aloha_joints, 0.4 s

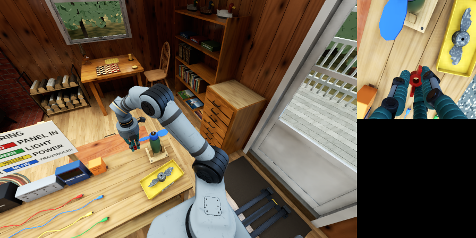R joints 31 -64 41 85 -17 62 -140, 554 150 251, 1 1 -100, -41 -91 -1, 21. Torso joints 866. Camera 14 133 925, 66 -32 -69, -44 -90 0
[0.547, -1.118, 0.719, 1.488, -0.289, 1.079, -2.437, 0.16, 0.866]

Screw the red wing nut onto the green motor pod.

[0.559, -0.911, 0.693, 1.381, -0.351, 1.253, -2.661, 0.11, 0.866]
